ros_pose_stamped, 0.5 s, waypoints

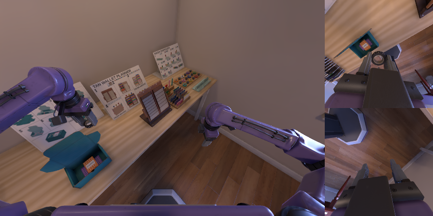R 399 -218 174, 0 0 -100, 100 3 0, 65. L 398 322 322, 0 0 -100, 4 -100 0, 41. Base. Head 0 48. Camera 127 1 713, 67 0 -74, 0 -100 0
right_pose: {position: {x: 0.3994, y: -0.2177, z: 0.1744}, orientation: {x: 0.697, y: 0.717, z: 0.001, w: 0.001}}
right_gripper: {position: 0.0651}
left_pose: {position: {x: 0.3979, y: 0.3219, z: 0.3224}, orientation: {x: 1.000, y: 0.020, z: 0.001, w: 0.002}}
left_gripper: {position: 0.0411}
base: {forward: 0.0000, left: 0.0000, turn_left: 0.000}
head: {pan: 0.000, tilt: 0.836}

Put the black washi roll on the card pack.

right_pose: {position: {x: 0.4000, y: -0.2194, z: 0.1736}, orientation: {x: 0.697, y: 0.717, z: 0.001, w: 0.000}}
left_pose: {position: {x: 0.4003, y: 0.3202, z: 0.3223}, orientation: {x: 1.000, y: 0.019, z: -0.001, w: 0.000}}
left_gripper: {position: 0.0362}
base: {forward: -0.0599, left: -0.0030, turn_left: 0.099}
head: {pan: -0.001, tilt: 0.835}
